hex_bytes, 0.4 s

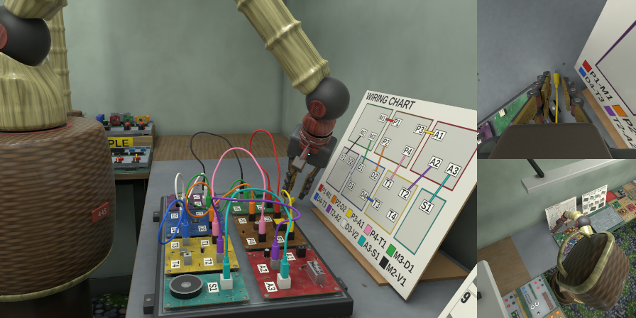R 144 314 894, -9 84 54, 90 31 -32, 21. Base. Camera 1160, 0 26 97, 100 -1 0

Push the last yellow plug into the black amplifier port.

7FE80A8288098317ACD6A800800800
